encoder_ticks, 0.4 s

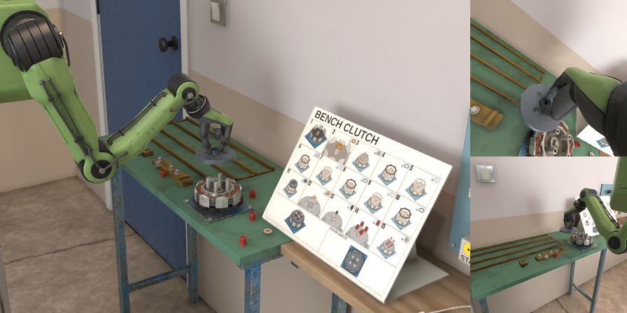R joints 16 -6 115 -94 -8, 529 -114 129, 1 1 -100, 99 14 1, 11, tips 16 30 124, 16 66 125, 6 45 63, -10 43 56. Torso joints 714. Base. Camera -151 -1691 844, 39 83 -40, 91 -42 1
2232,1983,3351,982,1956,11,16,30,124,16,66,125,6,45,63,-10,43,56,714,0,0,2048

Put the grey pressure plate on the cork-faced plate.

2233,1983,3350,982,1956,0,18,53,115,18,44,117,6,45,63,-10,43,55,714,-6,0,1951
